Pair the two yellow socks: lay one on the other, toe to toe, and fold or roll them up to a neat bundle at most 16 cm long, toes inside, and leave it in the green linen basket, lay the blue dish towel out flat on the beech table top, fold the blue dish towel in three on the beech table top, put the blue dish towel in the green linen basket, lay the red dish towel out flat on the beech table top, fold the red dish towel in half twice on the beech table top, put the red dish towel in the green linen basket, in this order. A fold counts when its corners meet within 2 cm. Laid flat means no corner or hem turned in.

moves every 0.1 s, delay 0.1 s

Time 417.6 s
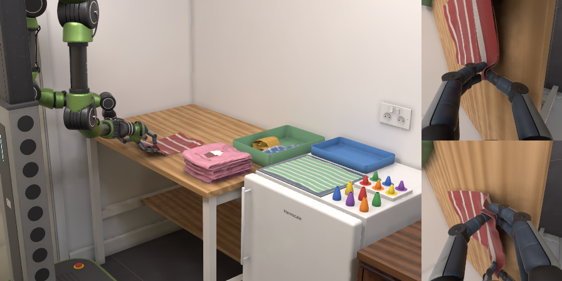C519 R432733880557575534440566455000t500494645i512502647m488504647e377664777 L406736913569567529439575474000t500494641i512484647m488477645e299664875

L496503497
hold
R499500499
hold
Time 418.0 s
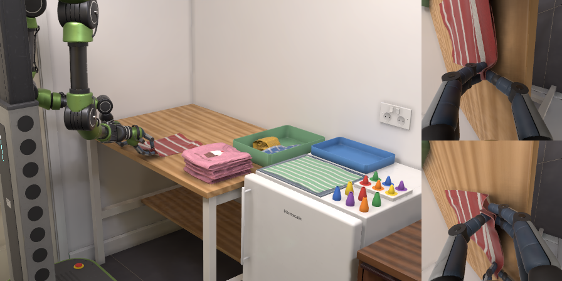C519 R431735879558574534441567455000t500494645i512502647m488504647e377664777 L405737912569567529439575474000t500494641i512484647m488477645e298663875

Rt500529481i500477486m500478487 Lt500496497i500514495
R499498499t500514491i500491494m500491494 L500498500t500507501i500509497m500504501
R499497499t500496499i500508499m500506499 L499496499t500519504i500502499m500506502
R498496498t500489500i500513500m500511500 L498495498t500522504i500499499m500507502
R495495496t500488501i500514500m500512501 L495495496t500522504
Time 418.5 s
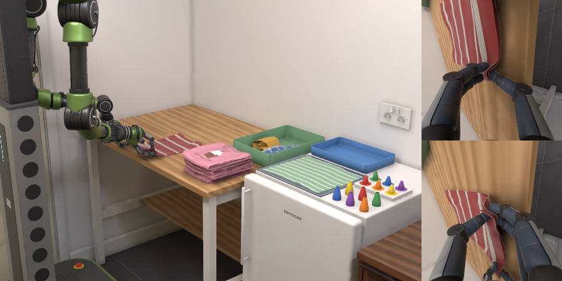C519 R431734879558574534441566455000t500491644i512508646m488508646e377664777 L405736912569567529439575474007t500508644i512487646m488481646e298663875

R491495493m500510501 L491496493t500511501
R484492489t500497501i500504501m500504501 L484493488t500503500
R477487483 L477487482t500499500
R479482480505505505500i500499500m500499500 L476482484499501501500
